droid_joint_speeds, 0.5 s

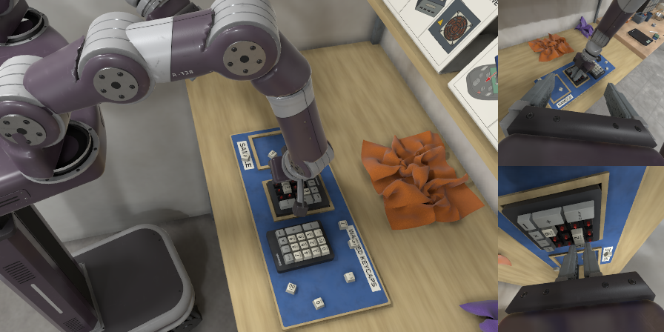R joints 25 64 4 95 -127 -36 31, 467 -264 907, 12 46 -88, -97 25 0, 15. L joints -32 5 28 127 141 41 15, 369 -110 1161, 41 -74 -53, -87 -49 1, 94. Torso joints 828. Base. Camera 126 -725 1678, 29 54 -79, 88 -47 0

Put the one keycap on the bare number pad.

[0.00, 0.00, 0.00, 0.00, 0.00, 0.00, 0.00, 0.68, 0.00, 0.00, 0.00, 0.00, 0.00, 0.00, 0.00, 0.00, 0.000, 0.000, 0.000, 0.000]
